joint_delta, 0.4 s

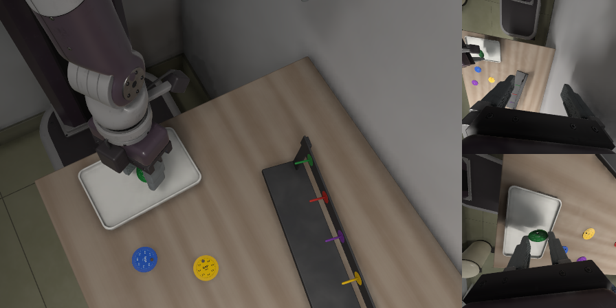R joints -36 25 69 77 93 -6 4, 339 -18 61, 17 -1 -99, 87 47 15, 37. L joints 17 0 20 126 0 33 -17, 315 268 313, 0 0 -100, 0 100 0, 94. Torso joints 825. Camera 585 -56 720, -29 24 -93, 49 87 7

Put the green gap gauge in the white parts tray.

R446681284595580411401490 L500500500500501500500500
